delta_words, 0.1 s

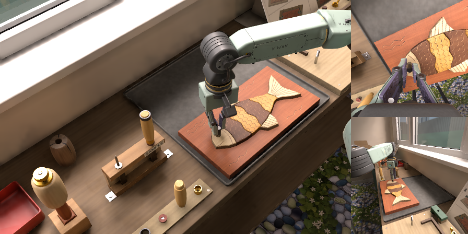R 58 800 646, 0 100 -1, 95 0 31, 13. Base. Camera 876, -5 76 65, 100 7 0

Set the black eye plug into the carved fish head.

R down 2 away 1 tipaway 0 close 4 B500500500
